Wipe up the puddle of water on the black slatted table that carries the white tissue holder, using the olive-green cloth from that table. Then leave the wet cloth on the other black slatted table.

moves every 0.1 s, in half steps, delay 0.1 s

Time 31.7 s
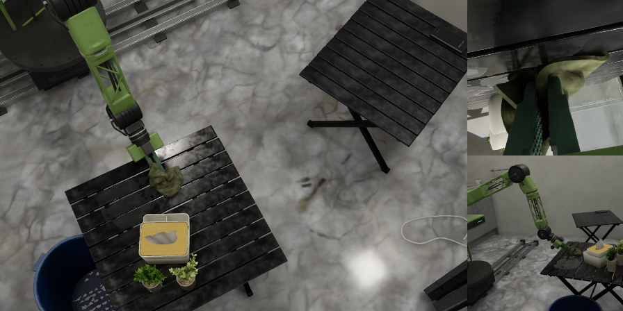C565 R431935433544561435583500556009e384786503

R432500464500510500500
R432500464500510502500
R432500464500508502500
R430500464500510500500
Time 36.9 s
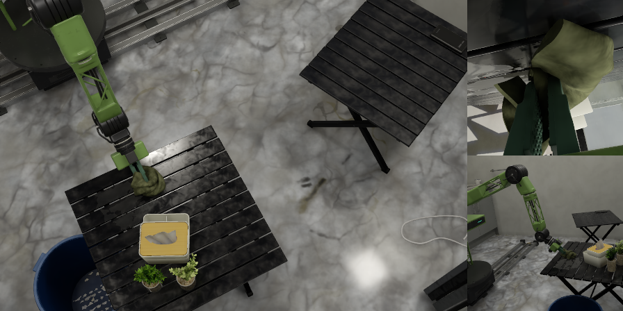C565 R422935427540561432586501551008e378786499

R500500500502498498500
hold
R500500500500498500500
hold
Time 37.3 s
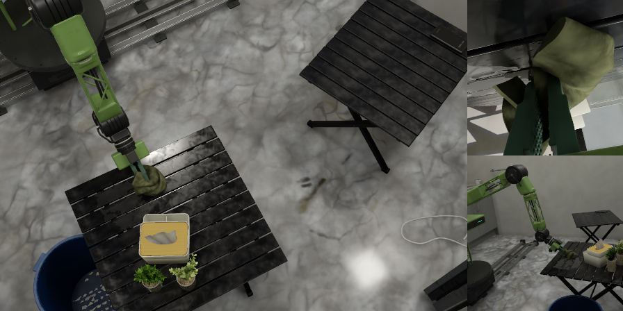C565 R422935427541561433585500552008e378786499

hold
hold
hold
hold
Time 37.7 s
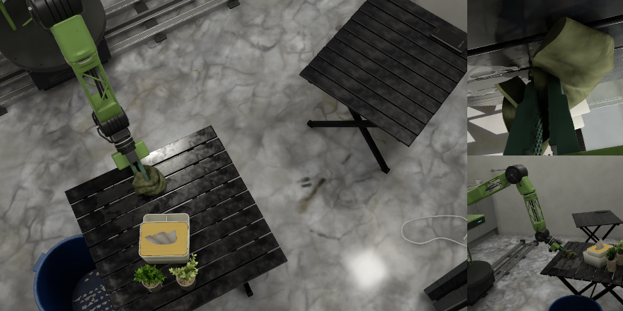C565 R422935427541561433585500552008e378786499

hold
hold
R505500481500500500500
R512500458500502500500
